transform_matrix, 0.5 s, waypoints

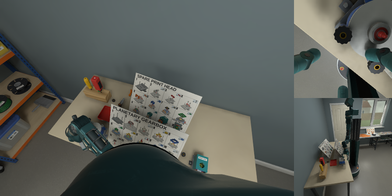R 409 273 97, 0 0 -100, -33 -94 0, 79, tips 0 -48 152, 41 24 152, -41 24 152. Base. Camera 100 -17 861, 55 -13 -82, -23 -97 0
matrix: 0.943 -0.332 -0.004 0.409 -0.332 -0.943 -0.002 0.273 -0.003 0.003 -1.000 0.097; gripper: 0.079; thumb: 0.000 -0.048 0.152; index: 0.041 0.024 0.152; middle: -0.041 0.024 0.152
base: 0.000 0.000 0.000

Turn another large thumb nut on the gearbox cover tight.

matrix: 0.943 -0.332 -0.001 0.374 -0.332 -0.943 -0.001 0.251 -0.001 0.001 -1.000 0.097; middle: -0.042 0.024 0.152
base: 0.000 0.000 -0.001
